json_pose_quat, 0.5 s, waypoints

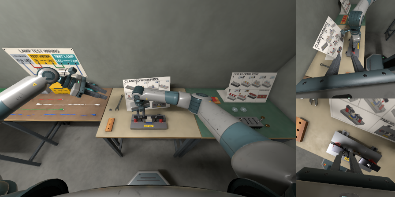R 556 56 115, 0 -1 -100, 32 -95 1, 28. L 568 275 346, 22 -67 -71, -95 -31 -1, 42. Base. Head 0 48. Camera 135 3 793, 67 0 -75, 0 -100 0
{"right": {"position": [0.556, 0.056, 0.115], "rotation": [0.004, 0.987, 0.161, 0.001], "gripper": 0.028}, "left": {"position": [0.568, 0.275, 0.346], "rotation": [0.223, 0.747, -0.544, 0.311], "gripper": 0.042}, "base": [0.000, 0.000, 0.000], "head": [-0.003, 0.838]}

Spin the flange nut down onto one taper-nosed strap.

{"right": {"rotation": [0.002, 0.949, 0.315, 0.001]}}
